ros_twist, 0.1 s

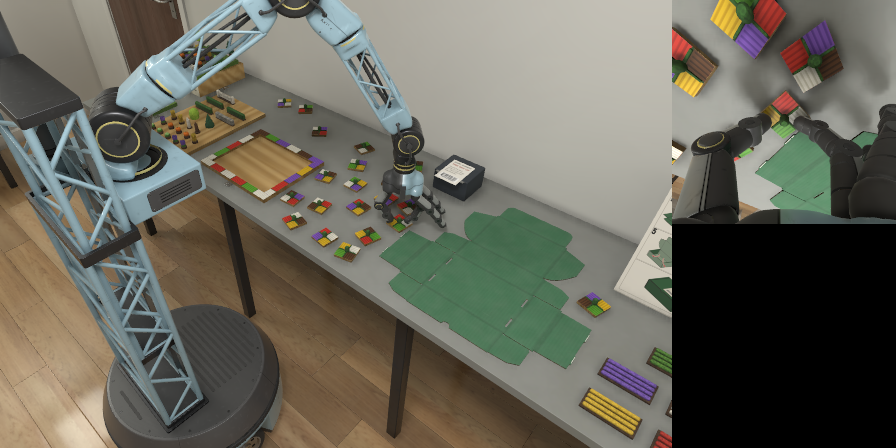R 613 -401 32, -1 0 -100, 63 -78 -1, 29, tips 0 -29 175, 30 122 159, 0 23 177, -30 122 159. Base. Camera -286 -1078 999, 51 54 -66, 71 -70 -2

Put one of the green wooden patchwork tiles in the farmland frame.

twist: {linear: {x: 0.004, y: -0.006, z: 0.012}, angular: {x: 0.00, y: 0.00, z: 0.00}}
gripper: {position: 0.010}
thumb: {thumb_x: 0.000, thumb_y: 0.000, thumb_z: 0.000}
index: {index_x: 0.000, index_y: -0.040, index_z: 0.024}
middle: {middle_x: 0.000, middle_y: 0.000, middle_z: 0.000}
ring: {ring_x: 0.000, ring_y: -0.039, ring_z: 0.023}
cmd_vel: {linear: {x: 0.000, y: 0.000}, angular: {z: 0.00}}
